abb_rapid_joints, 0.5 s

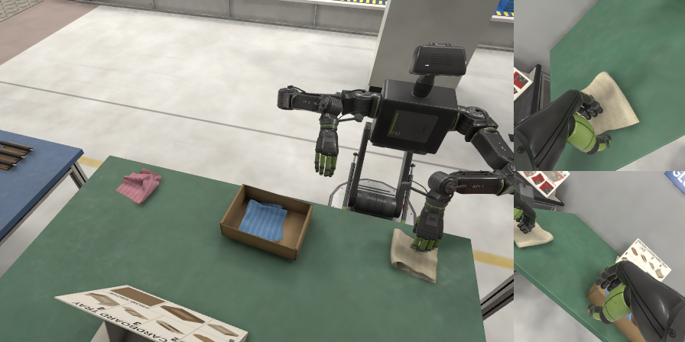R joints 102 76 -71 122 77 -73 39, 462 -289 166, 25 5 -97, 95 17 26, 40, tips 15 19 125, 21 74 126, 4 74 126, -12 75 121, -27 77 109. L joints 91 21 -81 85 64 -86 62, 568 47 29, -12 0 -99, -99 1 12, 45, tips 15 -17 124, 21 -77 126, 4 -77 125, -12 -78 122, -28 -80 109. Torso joints 240. Base. Camera 1294 -276 1014, -64 -22 -73, -31 95 -2
T_ROB_R: MoveAbsJ [101.7,75.9,-70.9,121.9,77.2,-72.8,38.8], vmax, fine, tool0;
T_ROB_R: g_MoveTo 39.7;
T_ROB_R: Set_thumb [15.5,19.5,124.7];
T_ROB_R: Set_index [20.8,74.1,125.5];
T_ROB_R: Set_middle [4.5,74.2,125.7];
T_ROB_R: Set_ring [-12.1,75.2,121.4];
T_ROB_R: Set_little [-27.3,76.8,109.4];
T_ROB_L: MoveAbsJ [91.2,21.2,-81.0,85.2,63.6,-85.5,62.4], vmax, fine, tool0;
T_ROB_L: g_MoveTo 44.7;
T_ROB_L: Set_thumb [15.0,-17.0,124.2];
T_ROB_L: Set_index [21.0,-76.6,125.5];
T_ROB_L: Set_middle [4.1,-76.9,125.4];
T_ROB_L: Set_ring [-12.2,-77.9,121.8];
T_ROB_L: Set_little [-27.7,-79.8,109.4];
Set_torso [240.3];
Set_base [0.0,0.0,0.0];

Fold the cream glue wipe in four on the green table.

T_ROB_R: g_MoveTo 40.0;
T_ROB_R: Set_thumb [15.4,19.6,124.7];
T_ROB_R: Set_index [21.4,74.1,125.6];
T_ROB_R: Set_middle [4.5,74.3,125.7];
T_ROB_R: Set_ring [-12.1,75.3,121.4];
T_ROB_R: Set_little [-27.5,76.1,109.2];
T_ROB_L: MoveAbsJ [90.4,21.2,-81.3,85.3,62.9,-85.0,62.7], vmax, fine, tool0;
T_ROB_L: g_MoveTo 44.8;
T_ROB_L: Set_thumb [15.0,-17.5,124.2];
T_ROB_L: Set_index [21.1,-76.5,125.5];
T_ROB_L: Set_middle [4.1,-76.8,125.5];
T_ROB_L: Set_ring [-12.2,-78.6,121.7];
T_ROB_L: Set_little [-27.6,-79.6,109.4];
Set_base [0.2,0.0,0.0];
